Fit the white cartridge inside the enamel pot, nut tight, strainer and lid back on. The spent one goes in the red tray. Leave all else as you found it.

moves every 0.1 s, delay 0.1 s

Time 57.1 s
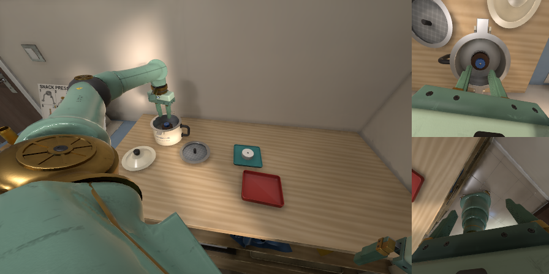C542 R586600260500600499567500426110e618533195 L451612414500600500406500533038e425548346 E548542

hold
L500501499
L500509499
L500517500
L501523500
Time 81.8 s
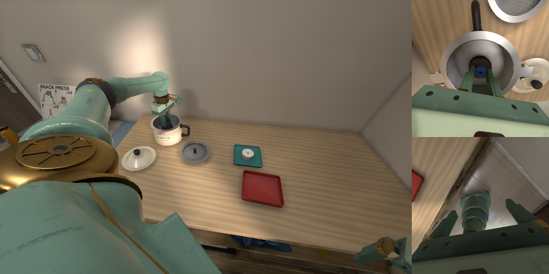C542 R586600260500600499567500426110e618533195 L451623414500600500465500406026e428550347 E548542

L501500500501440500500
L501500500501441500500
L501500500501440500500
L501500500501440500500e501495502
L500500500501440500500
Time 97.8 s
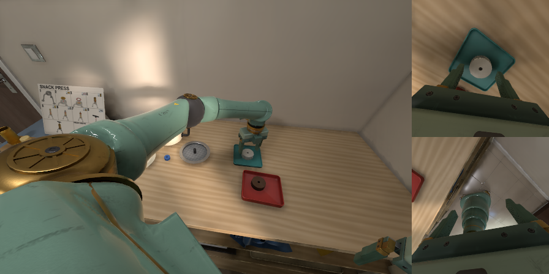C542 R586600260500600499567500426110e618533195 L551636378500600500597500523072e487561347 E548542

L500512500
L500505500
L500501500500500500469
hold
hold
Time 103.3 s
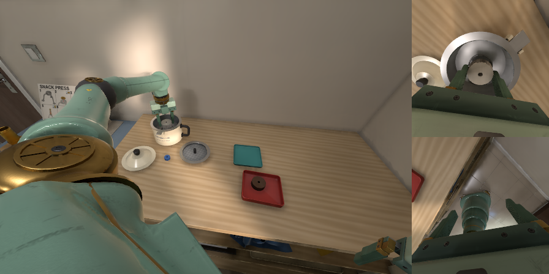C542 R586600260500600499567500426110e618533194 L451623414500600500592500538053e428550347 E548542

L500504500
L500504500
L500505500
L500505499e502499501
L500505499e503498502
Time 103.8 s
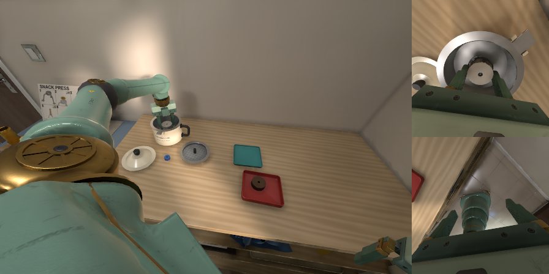C542 R586600260500600499567500426110e618533194 L451626414500600500592500538053e429551348 E548542

L500504500
L499504500
L499503500
hold
hold
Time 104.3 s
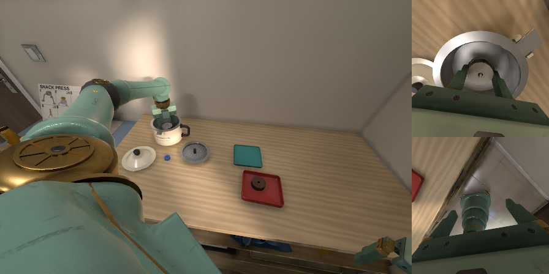C542 R586601260500600499567500426110e618533195 L451629415500600500592500538053e430551348 E548542

L500501500500500500514
L500501500500500500511
hold
hold
L500494499
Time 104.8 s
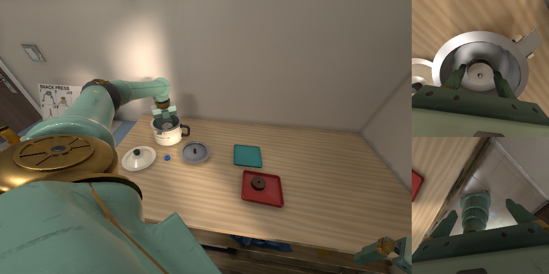C542 R586601260500600499567500426110e618533195 L451629415500600500592500538064e430551348 E548542

L500484499
L500473497500499500500
L501464492500497500500
L502466481500492500500
L503477468500487500500
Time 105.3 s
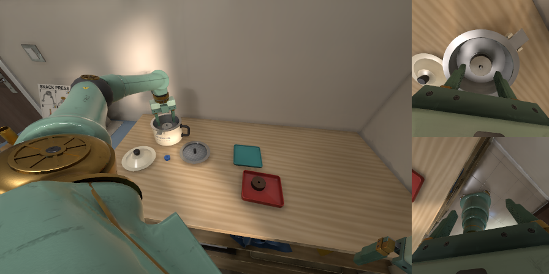C542 R586601260500600499567500426110e618533194 L451619413500600501592500540064e425547346 E548542

L504489457499483500500
L505496451499480499500
L506500450499479499474
L506503450499479500500
L505509455499482500500
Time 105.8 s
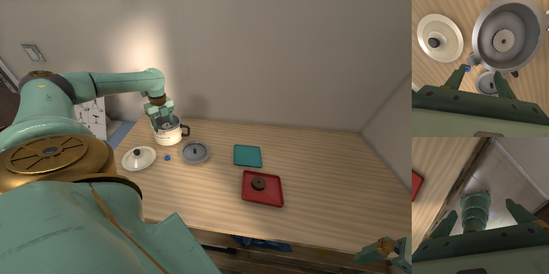C542 R586601260500600499567500426110e618533195 L454612391500600501575499566064e408542336 E548542

L504519462499485500500
L503527474499489499500
L501532487
L500529496499499500500
L500521499
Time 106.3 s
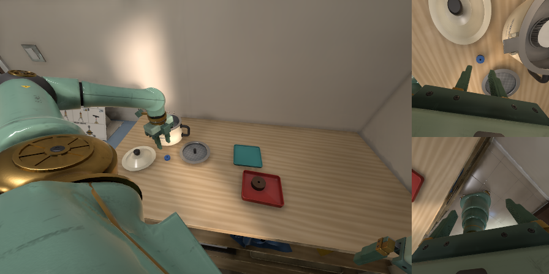C542 R586600260500600499567500426110e618533195 L456624375500600501557500582038e404540331 E548542

L500512500
L500504499
L499501499
hold
hold
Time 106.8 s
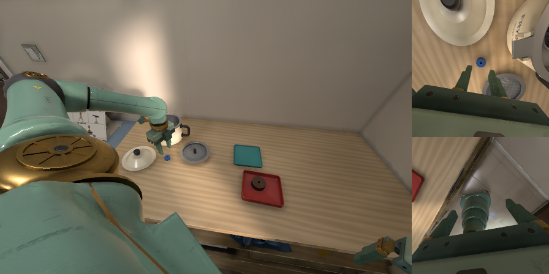C542 R586600260500600499567500426110e618533195 L456630375500600500557500582038e406541333 E548542

L500499500
hold
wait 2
L500509500
L500519500
L500524500
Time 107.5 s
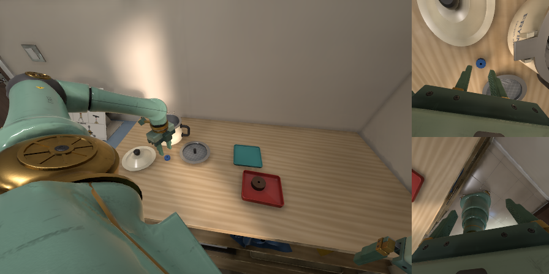C542 R586600260500600499567500426110e618533195 L456633375500600500557500582038e406542334 E548542

L500524500500500499500
L499519500
L500512500
L500506499
L500501499500500500476
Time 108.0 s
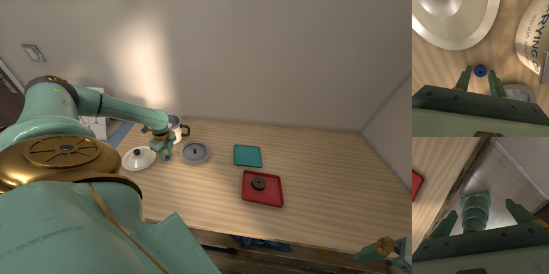C542 R586600260500600499567500426110e618533195 L456643375500600500557500582038e410545337 E548542

L500499500
hold
L500500500
L500499500
L500494500
L500488500
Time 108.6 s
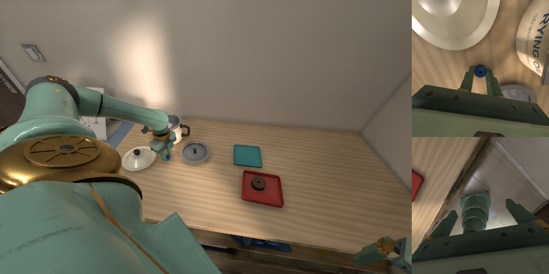C542 R586601260500600499567500426110e618533195 L456643375500600500557500582026e410545337 E548542

L500478499
L500468499
L500455499e485492487
L500446502500499500500e485494486
L499450510500493500500
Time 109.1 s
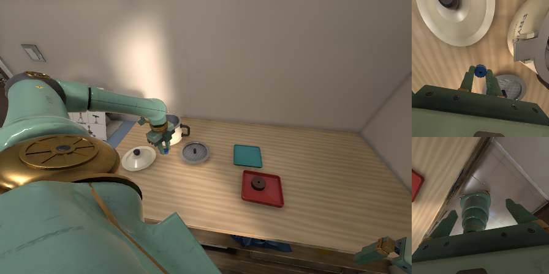C542 R586600260500600499567500426110e618533195 L456628375501600500557500582026e405541332 E548542

L497461519499487501500
L496476531499479501500
L496487540500473501500
L496495543501470500500
L495499544501469500500
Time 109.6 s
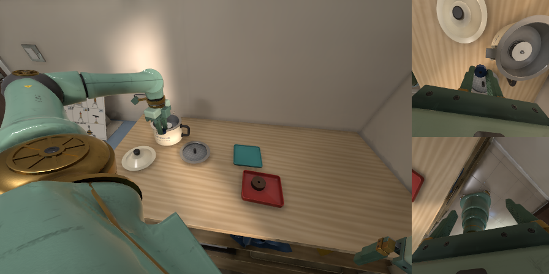C542 R586600260500600499567500426110e618533195 L454610387500600499530501595026e407541334 E548542

L494501544501469501500
L495503542501471501500
L496507537502475501500
L496511528502481501500
L497513516501489500500
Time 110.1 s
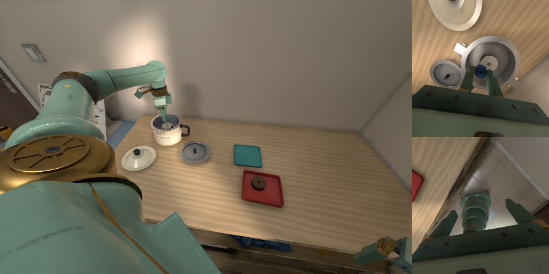C542 R586600260500600499567500426110e618533194 L452611410500600499477501597026e421545344 E548542

L499513507501495500500
L499509502
hold
L500500500
hold
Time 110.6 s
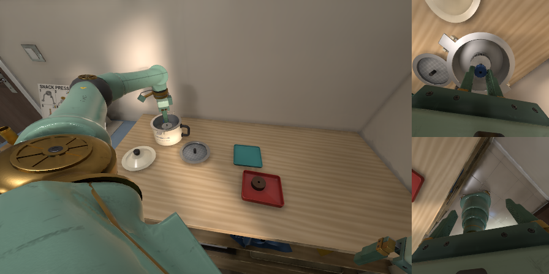C542 R586600260500600499567500426110e618533195 L451617414500600500467500594026e426548347 E548542

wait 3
L499503500
L499506500
L500508500
L500508500
L499507499
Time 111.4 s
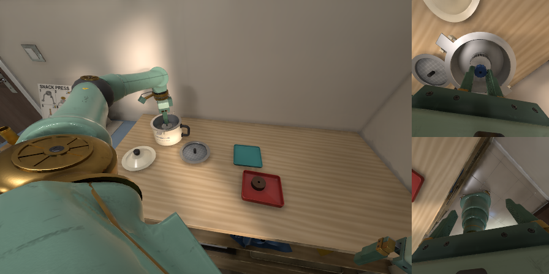C542 R586600260500600499567500426110e618533195 L451619414500600500467500594026e427549347 E548542

L499507499
L500507500
L500507500
L499504500
hold
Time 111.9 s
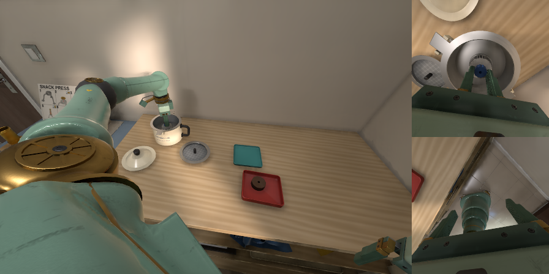C542 R586600260500600499567500426110e618533195 L451623414501600500467500594026e428550348 E548542

hold
L499503500500525500500e501498501
L499503500500550500500
L499503501500559500500
L499503501500560500500
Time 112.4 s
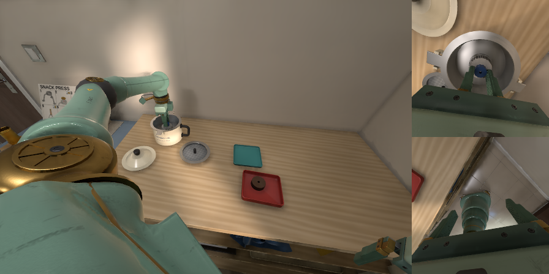C542 R586600260500600499567500426110e618533195 L451623415500600500513500599026e428550348 E548542

L500503502500560500500
L500503502500561500500
L500503501500561500500
L501503502500560500500
L501503502500560500500
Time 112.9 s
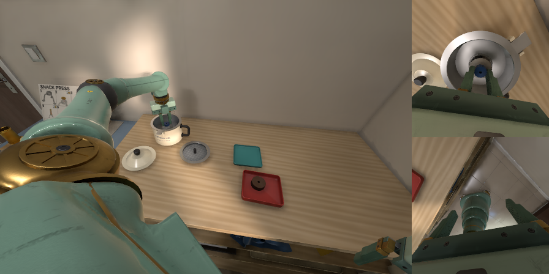C542 R586600260500600499567500426110e618533195 L451623415500600500595500531026e428551348 E548542

L502503502500561500500
L502503502500561500500e502499501
L502503501500561500500
L503502501500560500500
L503502501499560500500
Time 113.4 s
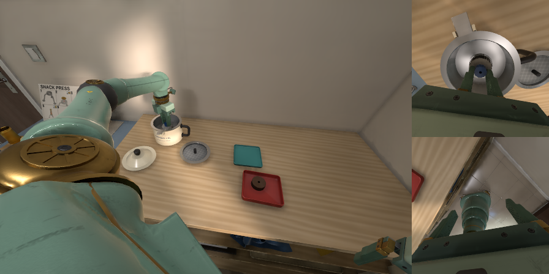C542 R586600260500600499567500426110e618533195 L451623415500600500570500428026e428551348 E548542

L503502500499561500500
L503502500500561499500
L503502500500561499500
L503502499499561499500
L503502499499561500500
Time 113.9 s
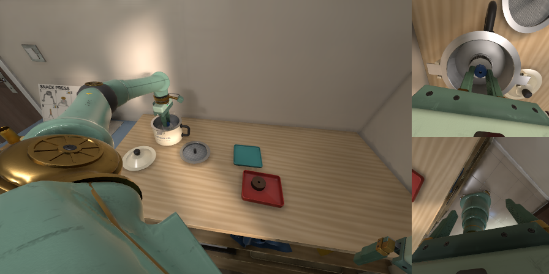C542 R586600260500600499567500426110e618533195 L451623415500600501465500406026e428552347 E548542

L502502499499561500500
L502502498499561500500
L502502498498561500500e502499501
L501502498498560500500
L501502499499556500500
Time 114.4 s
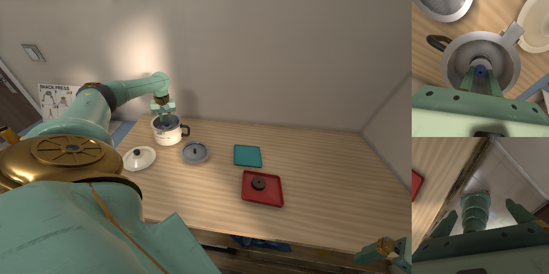C542 R586600260500600499567500426110e618533195 L451623415500600501400500491026e428553347 E548542

L501502499499536500500
L501502499499510500515
L501502499499478500510
L500502499500453500500
L500499499501442500500
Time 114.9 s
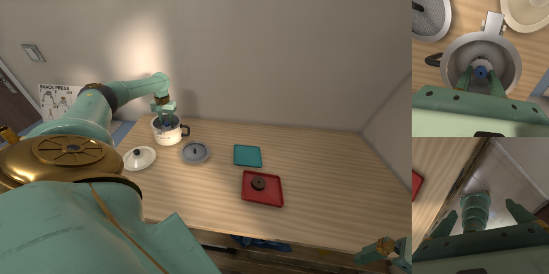C542 R586600260500600499567500426110e618533194 L451624414500600500400500509036e428553347 E548542

L499499499501440500500
L500499500500440500500
L500500500500440500500
L500500500500440500500
L500499499500440500500
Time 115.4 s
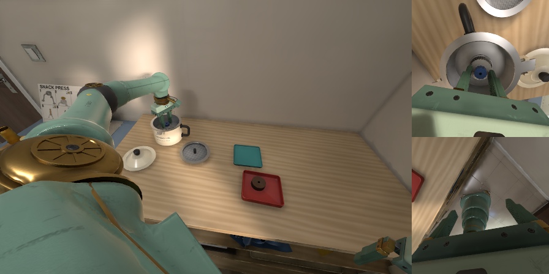C542 R586600260500600499567500426110e618533194 L451624414500600500449500414036e428553347 E548542

L500499499500440500500e501495501
L500500499501440500500
L500500500501440500500
L499500500500441500500
L500499500500440500500
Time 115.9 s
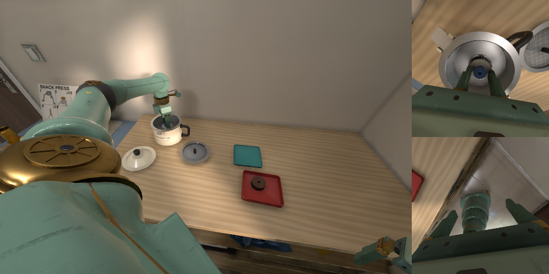C542 R586600260500600499567500426110e618533195 L451624414500600500555500417036e428552347 E548542

L500499500500440500500
L500499499500440500500
L500500499500440500500
L500500499501441500500
L500500500501440500500
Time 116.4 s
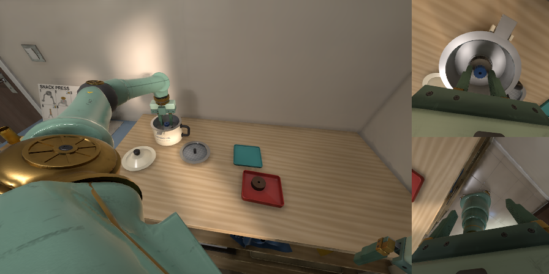C542 R586600260500600499567500426110e618533195 L451624414500600500599500514036e428552347 E548542

L500500500500440500500e502496501
L500500500500440500500
L500499500501441500500
L500499499501440500500
L499499499500440500500
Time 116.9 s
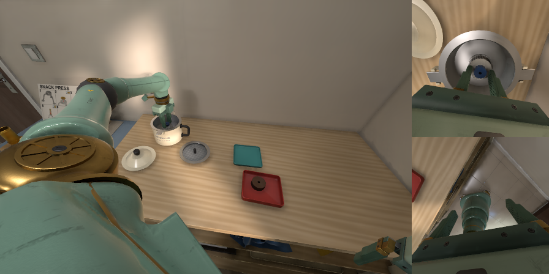C542 R586600260500600499567500426110e618533194 L451624414500600500531500595036e428550348 E548542

L500500500500444500500
L500500500500465500500
L500499500500492500478
L499499499500523500500
L500500499500548500500
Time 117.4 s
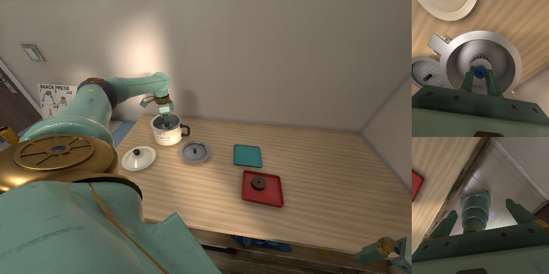C542 R586600260500600499567500426110e618533195 L451624415500600500473500596025e429550348 E548542

L500500500500558500500
L500500500500560500500
L500500500500560500500e499498499
L500500500499560500500
L500500500499560500500
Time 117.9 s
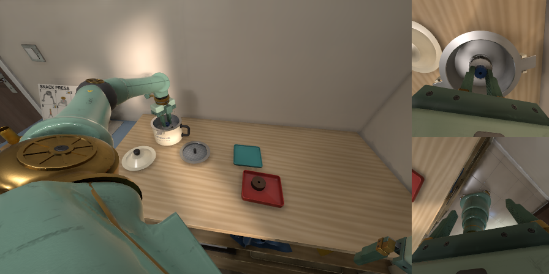C542 R586600260500600499567500426110e618533195 L451624415500600500572500569025e428551348 E548542

L500500500499560500500
L500499500499560500500
L500499500499559500500
L501500500500560500500
L501500500500560500500
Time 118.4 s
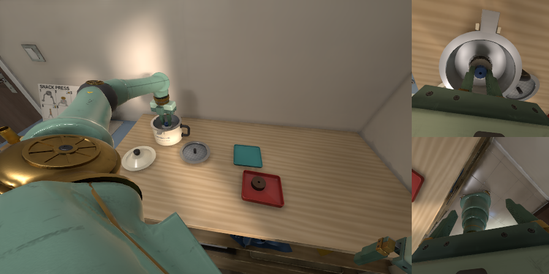C542 R586600260500600499567500426110e618533195 L451624414500600500594500465025e428552347 E548542

L501499500499560500500
L501499500499560500500
L501499500500560500500e499498499
L501499500500560499500
L501499500499560499500
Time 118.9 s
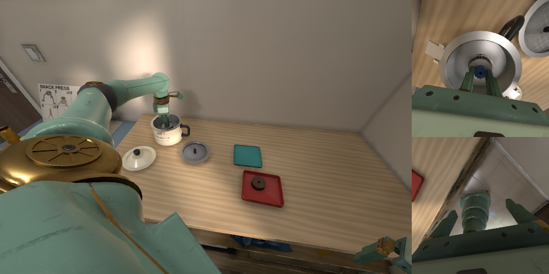C542 R586600260500600499567500426110e618533195 L451624414500600500508500400025e428552347 E548542

L501499500499559500500
L501500500500559500500
L501500500500560500500
L501500500499560500500
L501499499499560500500
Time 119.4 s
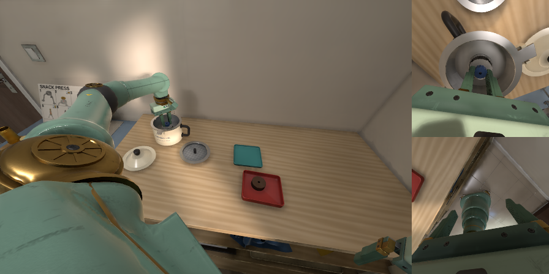C542 R586600260500600499567500426110e618533195 L451624415500600501414500449025e428553347 E548542

L501499499499560500500e501499501
L501500499499556500500
L501499500499535500500
L501500499500513500500
hold
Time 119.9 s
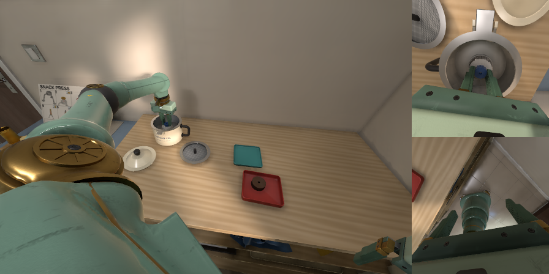C542 R586601260500600499567500426110e618533195 L451624415500600500406500533025e428554347 E548542

hold
L500499500500474501515
L500499500500449500511
L501500499500440500500
L499500499500440500500
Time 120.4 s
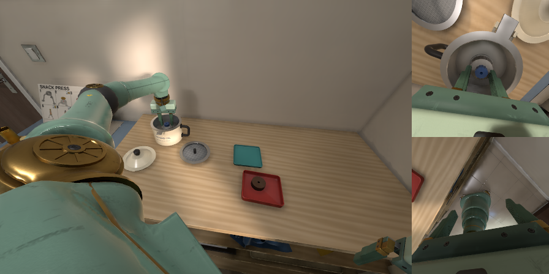C542 R586601260500600499567500426110e618533195 L451624415500600500401501487036e428554347 E548542

L499499499500440500500
L499499500500440500500
L500500500500440501500e502496500
L500500499500440501500
L500499499501440500500
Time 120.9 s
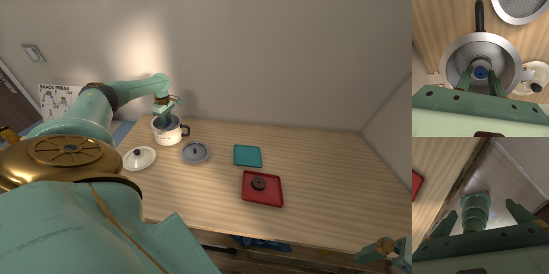C542 R586601260500600499567500426110e618533195 L451625415500600500469500405036e428553347 E548542

L500499499501440500500
L499500500500440500500
L500500500500440500500
L500500500500440500500
L500499499501440500500
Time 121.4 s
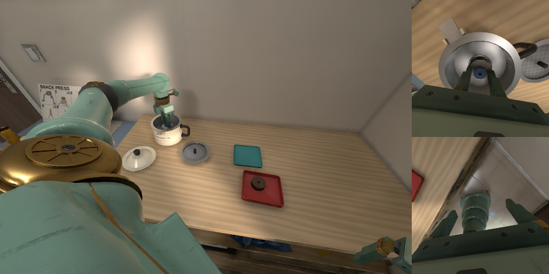C542 R586601260500600499567500426110e618533195 L451625415500600500572500431036e429552347 E548542

L500499499501440500500
L499499499500440500500e500496500
L500500500500440500500
L500500500501440500500
L500500499501441500500
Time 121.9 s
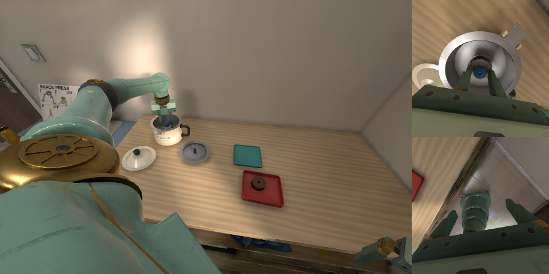C542 R586600260500600499567500426110e618533195 L451624415500600500593500536036e429551348 E548542

L499499499500441500500
L500499499500440500500
L501500500501440500500
L500500500501440500500
L500499499501444500500e500494501
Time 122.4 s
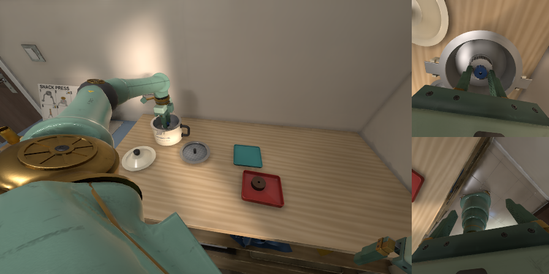C542 R586600260500600499567500426110e618533195 L451625414500600500509500600036e429551348 E548542

L500499499500465500500
L500499500500492500478
L500500500500523500500
L500500500500548500500
L500500500500558500500
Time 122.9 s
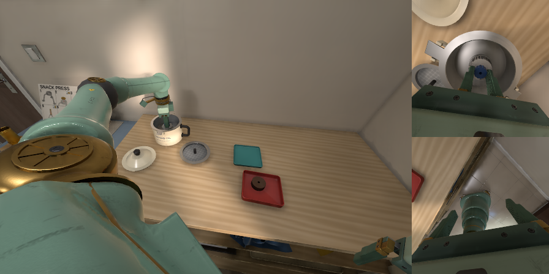C542 R586601260500600499567500426110e618533195 L451625415500600500491500600026e429550348 E548542

L500500500499560500500
L500500500499560500500
L500500500499560500500
L500500500499560500500
L500500500499560500500
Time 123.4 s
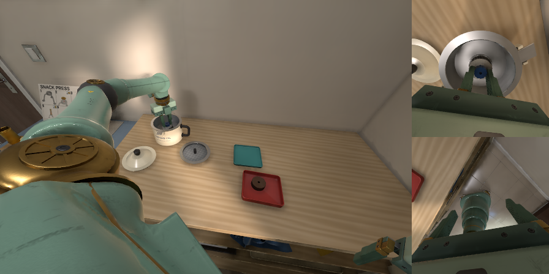C542 R586601260500600499567500426110e618533195 L451625415500600500586500551026e428551348 E548542

L500500500499560500500
L500499500499560500500
L501499500500560500500
L501500500500560500500
L501499500499560500500e502499501
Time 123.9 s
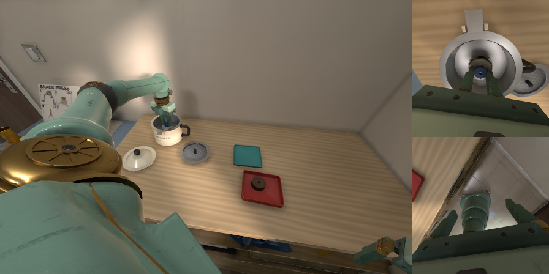C542 R586601260500600499567500426110e618533195 L451625414500600500583500445026e428552347 E548542

L501499500499560500500
L501499500499560500500
L501500500500560500500
L501500500500560500500
L501499500499560500500
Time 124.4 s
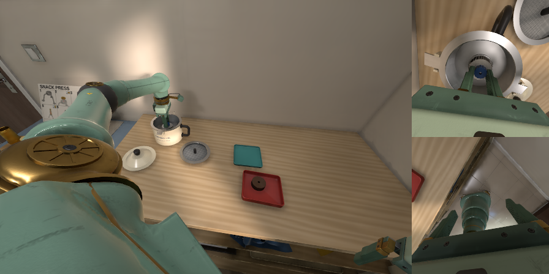C542 R586600260500600499567500426110e618533195 L451625415500600501486501401026e428552347 E548542

L501499500499560500500
L501500500499560500500
L501500499499560500500
L501500499499560500500e501499501
L501500499499560500500
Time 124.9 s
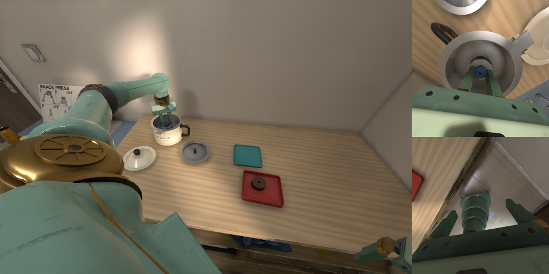C542 R586600260500600499567500426110e618533195 L451625415500600500405500470026e428554347 E548542

L501500499499555500500
L501500499500535501500
L501500499500509501514
L500500499500477500510
L501500499500452500500
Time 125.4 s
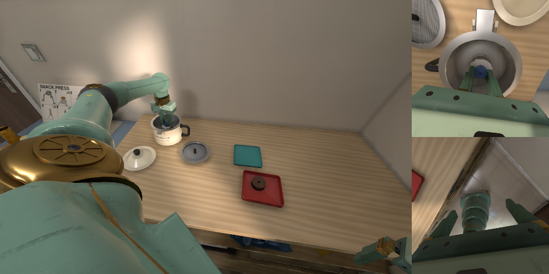C542 R586600260500600499567500426110e618533194 L451625414500600500404500527026e428554347 E548542

L500499499500441501500
L501499499500439501500
L500500500501439501500
L499500500501440500500
L499499500501440500500e500495501
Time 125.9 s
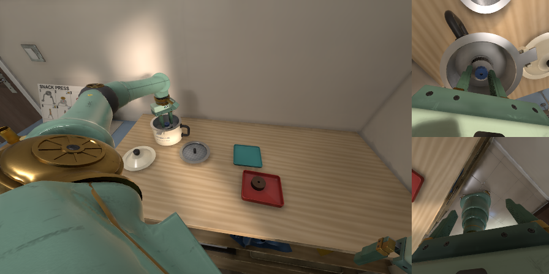C542 R586600260500600499567500426110e618533195 L451625414500600500431500428036e428554347 E548542

L500499499500440500500
L500499499500440500500
L499500499500440500500
L500500500501441500500
L500500500501440500500
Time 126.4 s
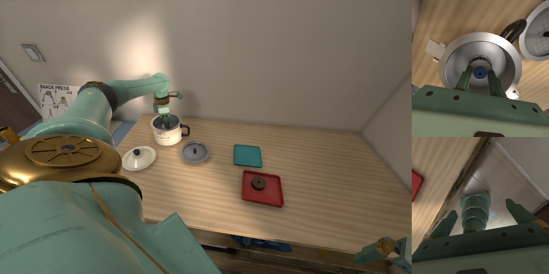C542 R586600260500600499567500426110e618533194 L451625414500600500535500407036e428552347 E548542

L500499499500440500500
L500499499500440500500
L500500500500440500500
L500500500500441500500e502496501
L500500499501440500500
